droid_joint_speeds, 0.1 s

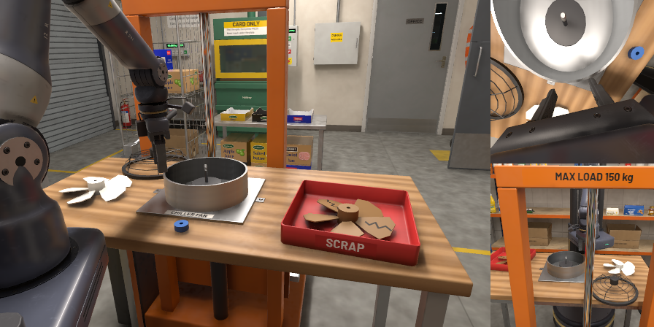R joints 32 29 102 -1 48 -132, 387 -203 104, 0 -1 -100, -98 -20 0, 64. Torso joints 545. Base. Camera -437 -262 373, 93 -18 -33, -20 -98 -2

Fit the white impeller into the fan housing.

[-0.62, 0.08, -0.02, -0.05, -0.07, 0.42, 0.42, 0.000, 0.000, 0.000, 0.00]
